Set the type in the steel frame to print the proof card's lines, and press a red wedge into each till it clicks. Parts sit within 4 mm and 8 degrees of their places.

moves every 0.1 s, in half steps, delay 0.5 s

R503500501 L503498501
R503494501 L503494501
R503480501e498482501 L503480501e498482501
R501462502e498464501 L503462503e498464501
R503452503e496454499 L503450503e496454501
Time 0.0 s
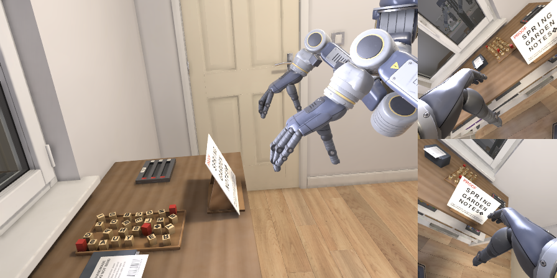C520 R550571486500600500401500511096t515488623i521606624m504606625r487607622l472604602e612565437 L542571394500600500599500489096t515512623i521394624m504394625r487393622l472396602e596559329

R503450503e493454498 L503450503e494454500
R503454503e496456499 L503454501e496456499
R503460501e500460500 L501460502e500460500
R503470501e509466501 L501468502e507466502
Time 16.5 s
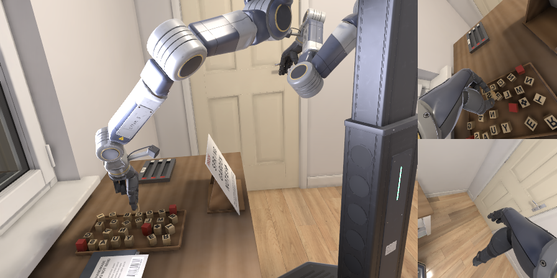C520 R580555576500600500454500589096t515488623i521606624m504606625r487607622l472604602e573549498 L431617447502598481517481403006t515469624i515439625m507456567r490460559l479460553e480507408

L492498625492452497500e485528594
L491498623500450502500e493536571
L493498617507452507500e499536554
L495496615513454515500e500536548
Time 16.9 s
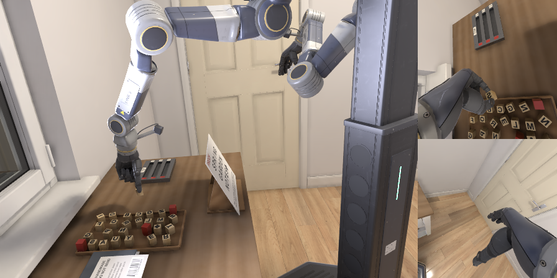C520 R580555577500600500454500589096t515488623i521606624m504606625r487607622l472604602e573549498 L429617471515591462543459419006t515469624i515439625m507456563r490459557l478459552e463498438

L497496615518454522500e504534542
L498496613519454530500e506534546
L498496609519458534500e509536553
L500496604520462538500e515550553
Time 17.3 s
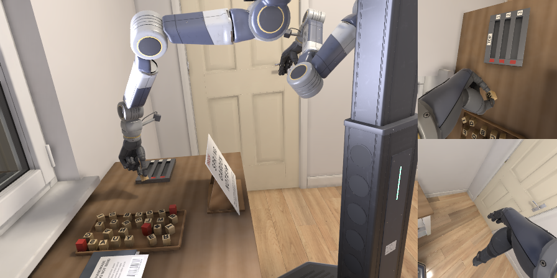C520 R580555577500600500454500589096t515488623i521606624m504606625r487607622l472604602e573549498 L427617495528589464564455439006t515469624i515439625m507455562r490458556l478458551e461502452

L502498602518462543500e524558566
L501500598514460545500e537554595
L503506578511470537500e541544593
L503510550506482526500e537534569
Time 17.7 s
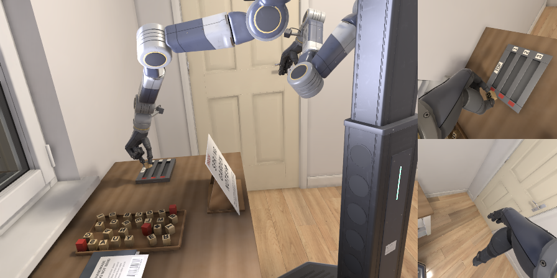C520 R580555576500600500454500589096t515488623i521606624m504606625r487607622l472604602e573549498 L426617520523596484588472461007t515469624i515439625m507455562r490458556l478458551e462510462

L502508520503490514500
L502502504
hold
hold
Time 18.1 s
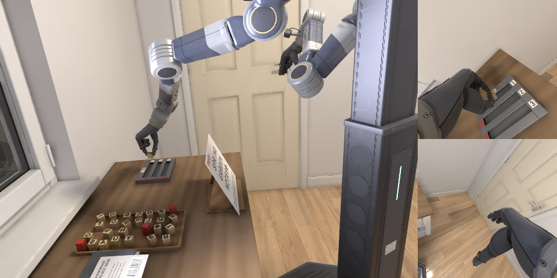C520 R580555576500600500454500589096t515488623i521606624m504606625r487607622l472604602e573549498 L424617544496600499599504487007t515469624i515439625m507455562r490458556l478458551e467520478

hold
L502502500
L500506498
L498508498
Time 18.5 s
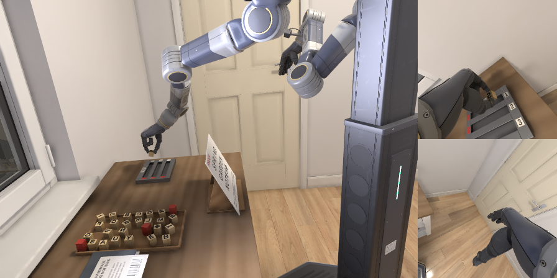C520 R580555577500600500454500589096t515488623i521606624m504606625r487607622l472604602e573549498 L424619551484599501599516496007t515469624i515439625m507455562r490458556l478458551e472525487

L498508498500498500500
L498508496
L500508498
L498508498
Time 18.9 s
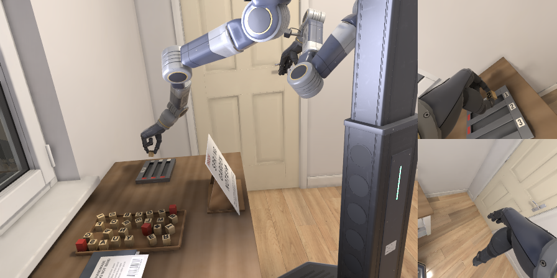C520 R580555577500600500454500589096t515488623i521606624m504606625r487607622l472604602e573549498 L424619550484599501599516496007t515469624i515439625m507455562r490458556l478458551e472525487

L498508500500498500500
L500506500
L502508500
L502508500
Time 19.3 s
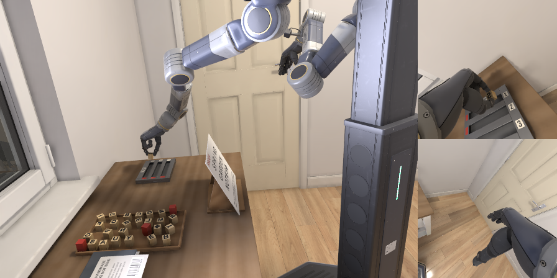C520 R580555577500600500454500589096t515488623i521606624m504606625r487607622l472604602e573549498 L422622550485599501599515497007t515469624i515439625m507455562r490458556l478458551e473528488

L504508500
L504508502
L502508502
L502508500
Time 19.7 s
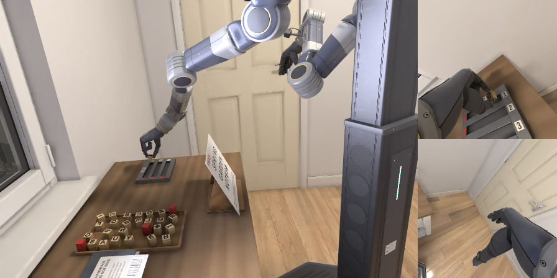C520 R580555577500600500454500589096t515488623i521606624m504606625r487607622l472604602e573549498 L422624550485599501599515497007t515469624i515439625m507455562r490458556l478458551e475529489

L502506500
L504504500
L506500499
L506500497500500496500
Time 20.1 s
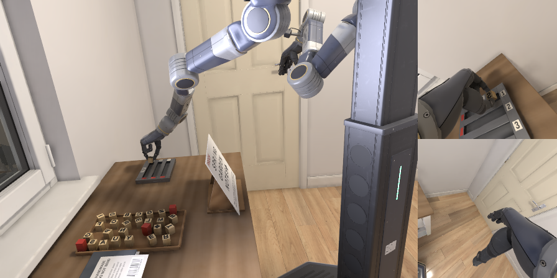C520 R580555577500600500454500589096t515488623i521606624m504606625r487607622l472604602e573549498 L422626551485599501599515497007t515469624i515439625m507455562r490458556l478458551e476531490

L500502498501500488500
L496506498500500482500
L496508500500500480500
L498506502501500484500
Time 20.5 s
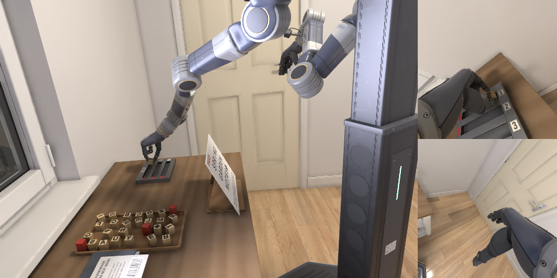C520 R580555577500600500454500589096t515488623i521606624m504606625r487607622l472604602e573549498 L422628551485599501599515497007t515469624i515439625m507455562r490458556l478458551e478533491

L500502504499500492500
L503500506
hold
hold
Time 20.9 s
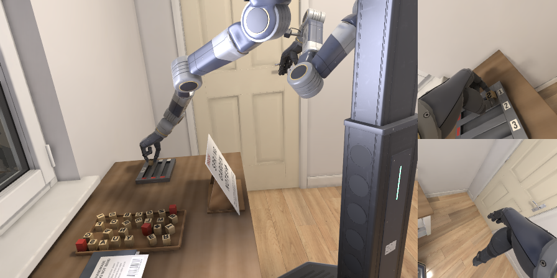C520 R580555577500600500454500589096t515488623i521606624m504606625r487607622l472604602e573549498 L422629551493600501600507498006t515469624i515439625m507455562r490458556l478458551e478534491

hold
Lt501491497i501509497
Lt500498500i500502500
Lt500501500i500499500
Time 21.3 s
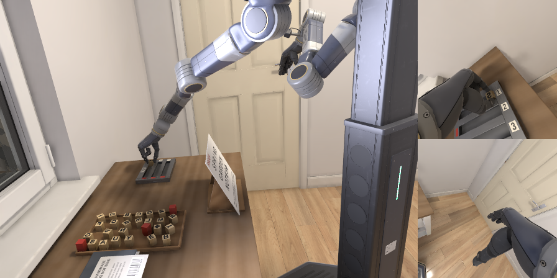C520 R580555576500600500454500589096t515488623i521606624m504606625r487607622l472604602e573549498 L421630552500600500600500498006t515469624i515439625m507455562r490458556l478458551e481535494

Lt500502500i500497500
Lt500503500i499496500
Li500497500
Li500497500
Lt501502500i500497501
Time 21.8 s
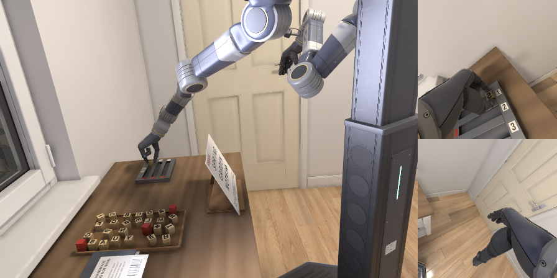C520 R580555576500600500454500589096t515488623i521606624m504606625r487607622l472604602e573549498 L421630552500600500600500498008t515470624i515439625m507455562r490458556l478458551e481536494

L504492498i500497501
L502472498500502500500
L498454482499502494500t500499500i499498500m500501502r500501502l500501501e456460462
L495448446498504480500m500501507r500501504l500501503e441452425
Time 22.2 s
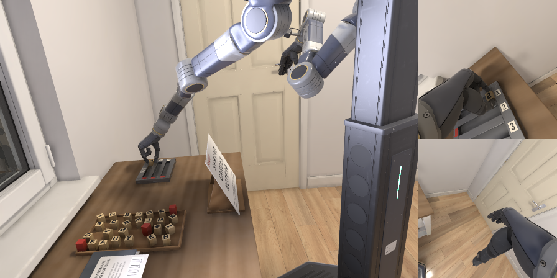C520 R580555577500600500454500589096t515488623i521606624m504606625r487607622l472604602e573549498 L421630552500600500600500498011t515472624i515437625m507455562r490458556l478458551e481536494

L492454410499506466500i500500499m500501509l500501504e441462401
L487472387498508458500r500501506l501502506
L487490379496508456500i500501500m499500505
L486498377496508458500m499500502r500500504l500500502
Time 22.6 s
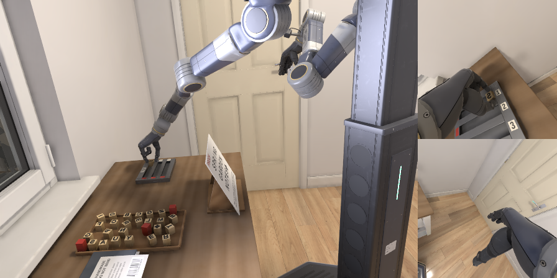C520 R580555577500600500454500589096t515488623i521606624m504606625r487607622l472604602e573549498 L421628552500600500600500497014t515474624i515434626m507455562r490458556l478458551e479534492

L488500377497508464500m500500502r500500502l500500502
L490500376497508472500r500500502e500506440
L492500376496508480500e502498438
L492498376497508490500l501500501
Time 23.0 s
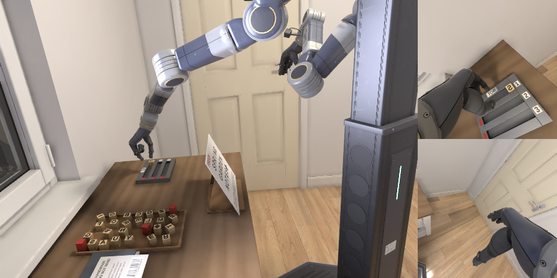C520 R580555576500600500454500589096t515488623i521606624m504606625r487607622l472604602e573549498 L419620532526597498596474492013t515473624i515433625m507457571r490460562l478460557e467526468

L494496376500508498500
L494496376501508506500
L496496376501508516500e531494397
L498496376504510524500e544492389
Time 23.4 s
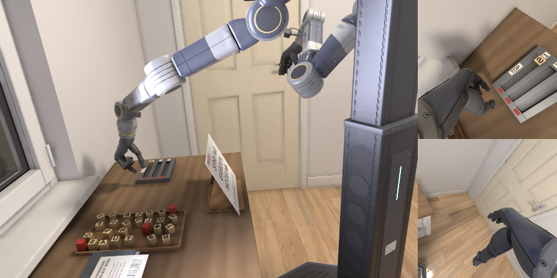C520 R580555577500600500454500589096t515488623i521606624m504606625r487607622l472604602e573549498 L418620509546588494588453489012t515473624i515433626m507457573r490460565l478461559e467528457

L498496376507508531500e558498388
L498498376510508537500e576504390
L501498383510508537500e576500409
L502504409509506531500e539468442
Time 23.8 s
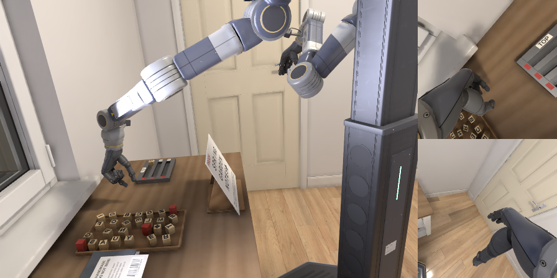C520 R580555576500600500454500589096t515488623i521606624m504606625r487607622l472604602e573549498 L415620482548587491586451484012t515473624i515433626m507457574r490460566l479461560e469528437

L501510430509504527500e499436472
L500514438508504525500e487442489
L500522452506502518500e496482498
L501528472501502510500e502516504
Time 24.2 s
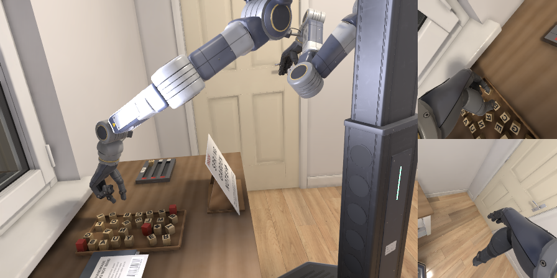C520 R580555576500600500454500589096t515488623i521606624m504606625r487607622l472604602e573549498 L413620455526596493593473476012t515473624i515433626m507457574r490460566l479461560e482527412

L503520488501500506500e502518504
Le500506502
hold
hold
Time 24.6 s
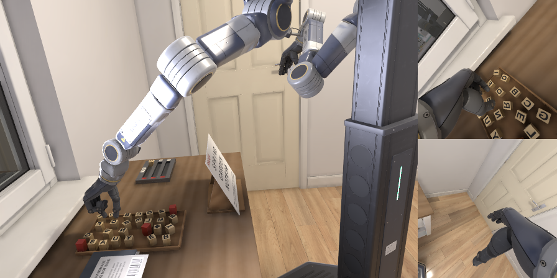C520 R580555577500600500454500589096t515488623i521606624m504606625r487607622l472604602e573549498 L413622438505600499595495471012t515473624i515433626m507457574r490460566l479461560e486517404

hold
hold
L500500500500502500500e500506502
L498502498e504512502
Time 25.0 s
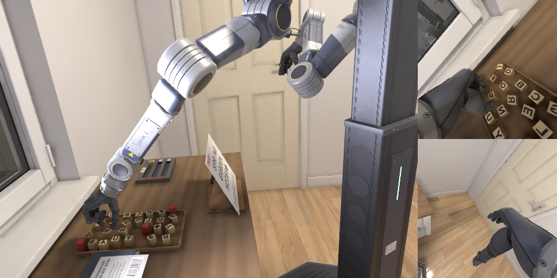C520 R580555576500600500454500589096t515488623i521606624m504606625r487607622l472604602e573549498 L412626434500600500596500471012t515473624i515433626m507457574r490460566l479461560e487519404

L496504496e502516504
L496506496e504516504
L500508498e502516504
L502508500e504516504
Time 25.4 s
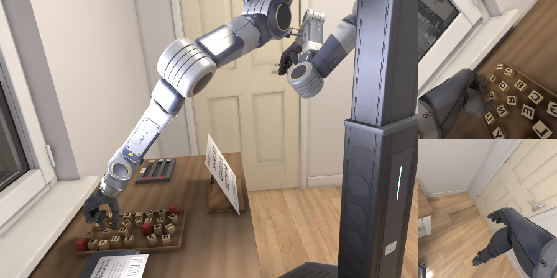C520 R580555577500600500454500589096t515488623i521606624m504606625r487607622l472604602e573549498 L412626434500600500596500470012t515473624i515433626m507457574r490460566l479461560e486519404

L502508500e504516504
L502508498e504516504
L504510500e504516504
L504508500e504516504
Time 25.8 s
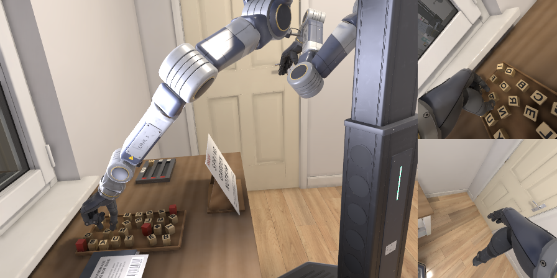C520 R580555577500600500454500589096t515488623i521606624m504606625r487607622l472604602e573549498 L411628433500600500595500470012t515473624i515433626m507457574r490460566l479461560e487522405

L502504500e502510504
Le500504502
hold
hold
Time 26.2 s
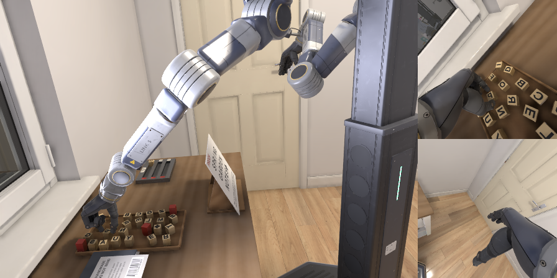C520 R580555577500600500454500589096t515488623i521606624m504606625r487607622l472604602e573549498 L411630433500600500595500470012t515473624i515433626m507457574r490460566l479461560e488525406

Lt500496500i501506500
hold
Lt500496500i501506500
Lt500499500i500502499
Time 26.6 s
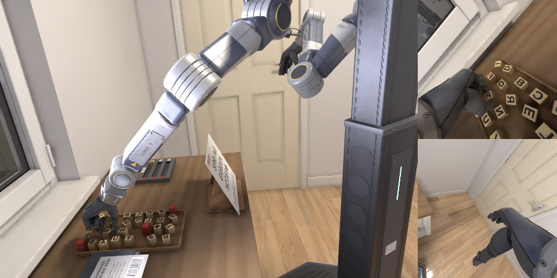C520 R580555577500600500454500589096t515488623i521606624m504606625r487607622l472604602e573549498 L411632434500600500595500470012t515473624i515433626m507457574r490460566l479461560e488526406

Lt500494498i501508497m500500499r500500499l500500499
Lt501488496i502513495m500500497r500500497l500500497
L502492500t501484495i502515495
L502472500m500500497r500500497l501500497
L503452506500500498500m500500497r500500497
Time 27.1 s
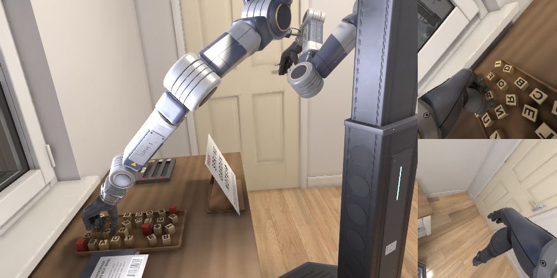C520 R580555577500600500454500589096t515488623i521606624m504606625r487607622l472604602e573549498 L411631434500600500595500470008t515470624i516438626m507457574r490460566l479461560e488526406

L504450522497498492500m500500497l501499498
L503456536497496488500m500500497r500500497l500500498
L502460542497496486500e450428547
L505464552494496482500m500500497r500499497l500500498e462452544
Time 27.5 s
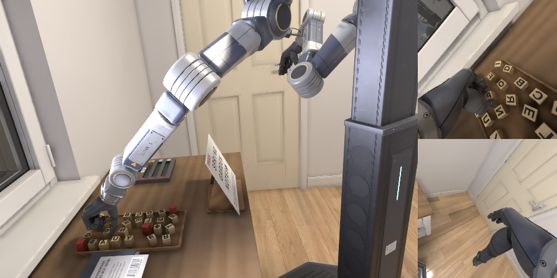C520 R580555577500600500454500589096t515488623i521606624m504606625r487607622l472604602e573549498 L411630434500600500595500470006t515469624i516439625m507456571r490460563l479460557e487523405

L506476586491494471500e461484556
L507488618488490461500m500500497r500499498l500499498e460522568
L510498634488490461500e468548571
L511498636491490469500e475562575
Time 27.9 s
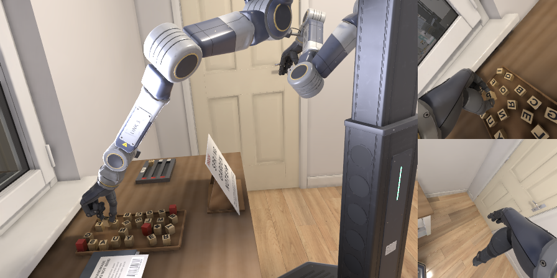C520 R580555576500600500454500589096t515488623i521606624m504606625r487607622l472604602e573549498 L411622438505600499596495471006t515469624i516440625m507456568r490460560l479460555e478509410

L512500631496490478500m500499499r500499499l500499499e476550585
L516500629497490486500
L518496631500492498500
L518496633503492510500t502485495r499499499
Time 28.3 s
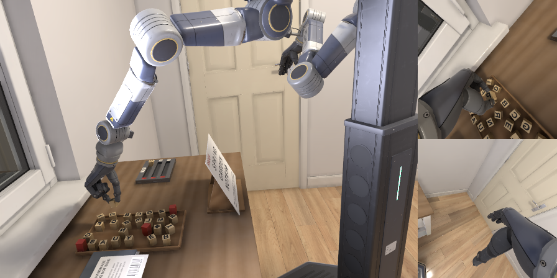C520 R580555576500600500454500589096t515488623i521606624m504606625r487607622l472604602e573549498 L413617455525596493594474476006t515469624i516440625m507456565r490459558l478460552e470504422

L518496631504492524500e493504573
L520496629505492534500e497512571
L522496631506490542500e505518574
L524498630507490550500e511522593
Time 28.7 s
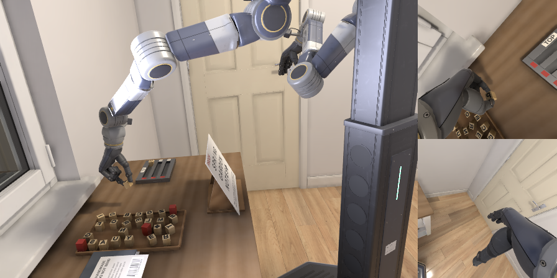C520 R580555577500600500454500589096t515488623i521606624m504606625r487607622l472604602e573549498 L416617488543590491589456486007t515469624i516440625m507455563r490458556l478458551e463514445

L526506626505492554500e524536606
L523516612505492552500e540556605
L515530573505494536500
L507536533504496520500
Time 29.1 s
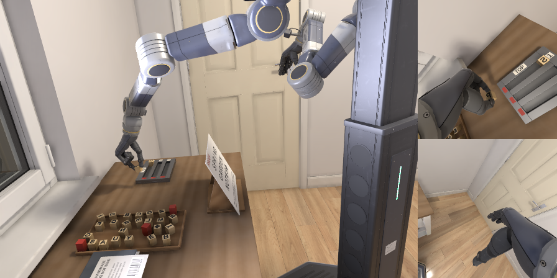C520 R580555577500600500454500589096t515488623i521606624m504606625r487607622l472604602e573549498 L418617513530595495595470489006t515469624i515439625m507455563r489457556l478458551e462515457

L501524508
hold
L502498496500500502500
hold
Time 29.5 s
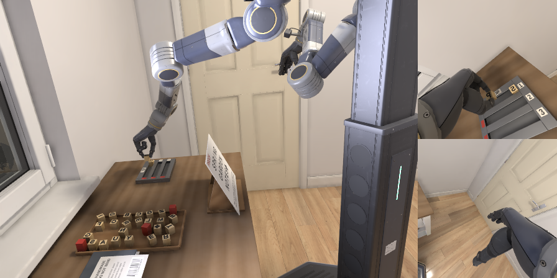C520 R580555577500600500454500589096t515488623i521606624m504606625r487607622l472604602e573549498 L422619543490600500599510496006t515469624i515439625m507455563r489457556l478458551e470525481

hold
hold
hold
hold
